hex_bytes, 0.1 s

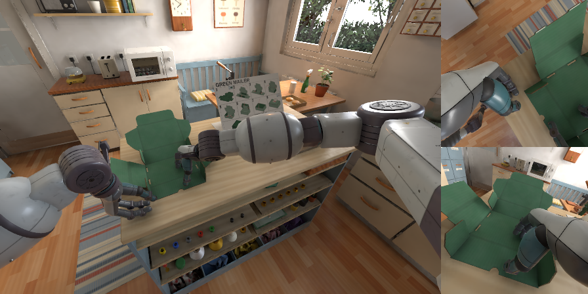R -157 523 505, -29 95 -8, -40 -5 91, 79, tips 22 7 153, 30 105 155, 5 107 154. L -244 504 351, 62 69 38, 66 -72 23, 15, tips 21 -40 153, 30 -76 154, 5 -76 155. Base. Head -19 38. Camera 550, 0 61 79, 100 0 0

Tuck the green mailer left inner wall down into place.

8828BF8218028007F149D7FA826802800800800800800800800800800800800800DF9800800800800800800800800800800800800800800
